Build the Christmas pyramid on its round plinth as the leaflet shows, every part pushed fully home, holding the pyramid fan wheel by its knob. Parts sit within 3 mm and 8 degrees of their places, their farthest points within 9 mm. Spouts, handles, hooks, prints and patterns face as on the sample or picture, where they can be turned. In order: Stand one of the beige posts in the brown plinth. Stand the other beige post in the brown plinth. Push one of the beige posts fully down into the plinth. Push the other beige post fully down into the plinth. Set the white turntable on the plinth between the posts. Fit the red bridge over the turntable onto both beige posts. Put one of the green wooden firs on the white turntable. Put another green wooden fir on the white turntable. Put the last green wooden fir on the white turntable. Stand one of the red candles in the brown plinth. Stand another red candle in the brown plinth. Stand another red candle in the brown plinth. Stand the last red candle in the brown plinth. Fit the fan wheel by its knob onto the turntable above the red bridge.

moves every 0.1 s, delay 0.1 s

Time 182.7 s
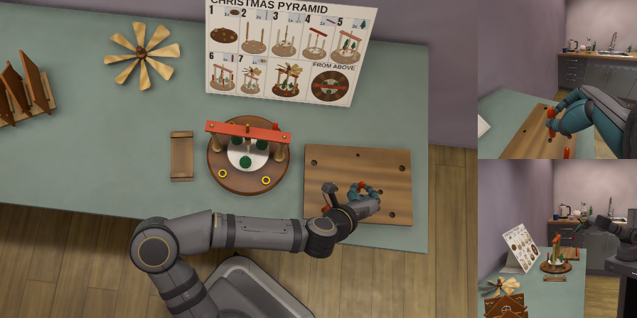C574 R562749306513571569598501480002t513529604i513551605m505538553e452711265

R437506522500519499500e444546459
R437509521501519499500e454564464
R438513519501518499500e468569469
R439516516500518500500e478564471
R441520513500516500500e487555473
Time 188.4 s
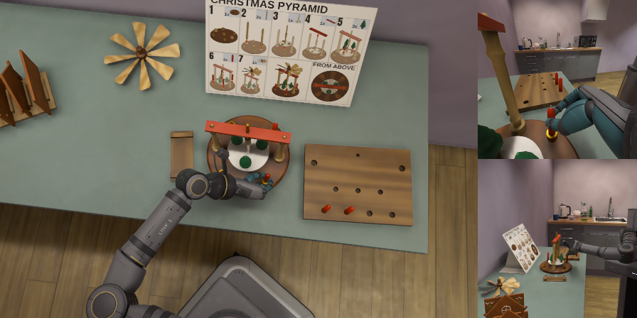C574 R515779317547570554577498436002t514530604i513550605m505538553e431748240

Rt501500500i499500500
Rt500499500i500501500
Rt500498500i500502500
Rt500498500i500502500
Rt500498500i500502500
hold
Rt500498500m500500502
R501499501t499498500m500499506
R502499501t499498500i500501500m500499504
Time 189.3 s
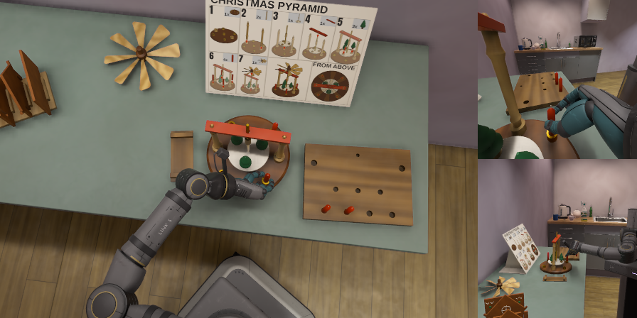C574 R515779317547570554577497436008t514525604i513554605m505537555e431748240

hold
R501499501m500499503
hold
Rm500499503
Rm500500502
hold
Rm500501501
Rt500501500i500499500m500501502
Rt500505500i500495500
Rm500501501
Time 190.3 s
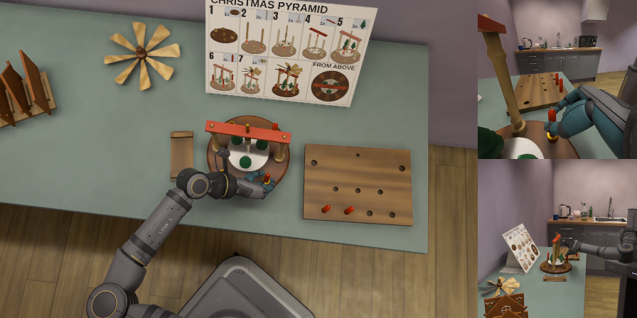C574 R515779317547570554577498436008t513525604i513554605m505536562e431747241

Ri500495500
Rt500501500i501495500
Rt500503499i501496499
Rt500508497i501492497m500500498
Rt501513496i502489496m500500497
hold
